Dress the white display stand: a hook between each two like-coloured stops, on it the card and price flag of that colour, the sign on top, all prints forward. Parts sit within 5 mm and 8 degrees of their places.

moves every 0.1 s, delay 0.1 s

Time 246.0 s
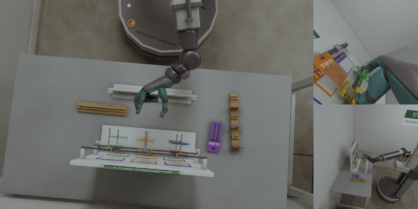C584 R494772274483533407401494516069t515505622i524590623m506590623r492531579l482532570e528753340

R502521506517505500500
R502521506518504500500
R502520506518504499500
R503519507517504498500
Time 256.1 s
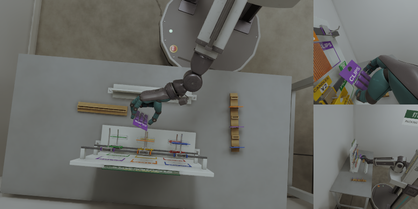C584 R484782269463542417407484534052t515513622i523580623m506579623r492528564l483531557e538758322

R480490502487491503500
R481487502489492501500
R483486502490492500500
R485485502491492500500
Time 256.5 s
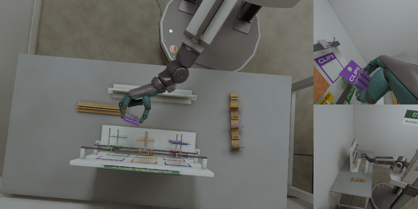C584 R476775269474526407404487524052t515513622i523580623m506579623r492528564l483531557e528759329

R487484501493492500500
R487483501493492499500
R488483501494493498500
R489482501495493498500
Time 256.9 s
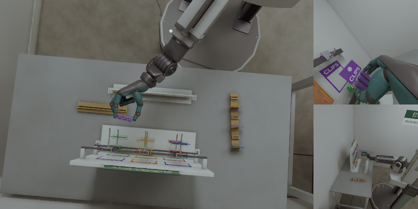C584 R471767270485516402401490513052t515513622i523580623m506579623r492528564l483531557e520756333

R490481500495494498500
R490481499496494497500
R490480498497494496500
R491480497497495496500
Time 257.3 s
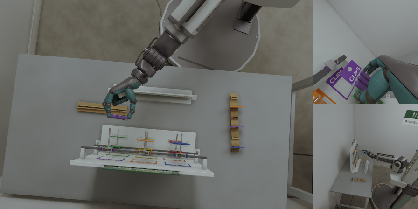C584 R467759270496511401400495504052t515513622i523580623m506579623r492528564l483531557e514750335

R491480495497496496500
R491482492498497497500
R493487490499498498500
R496492489
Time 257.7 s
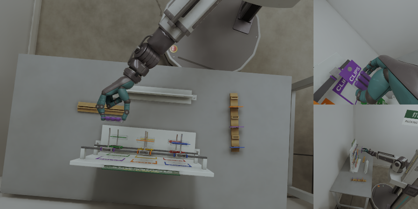C584 R464751267501508400400500499052t515513622i523580623m506579623r492528564l483531557e509744334

R498497493
R499499497
hold
hold
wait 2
